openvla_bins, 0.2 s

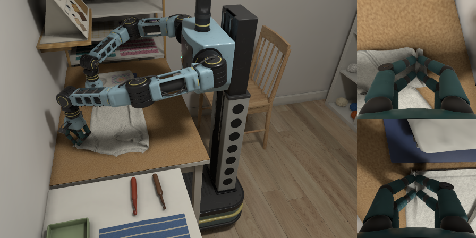R -412 -85 1517, 0 80 60, 98 -13 17, 0, tips 19 -10 129, 19 6 128, -19 8 129, -19 -8 129. L -425 91 1283, 0 80 60, -94 -20 26, 0, tips 19 9 129, 19 -7 128, -19 -7 128, -19 8 129. Base. Camera 1640, 0 -80 -60

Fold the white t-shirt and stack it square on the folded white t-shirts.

128 126 126 128 128 128 0 128 128 128 128 128 128 128 128 128 128 128 128 129 123 125 128 127 127 0 128 128 128 128 128 128 128 128 128 128 128 128 128 128 128
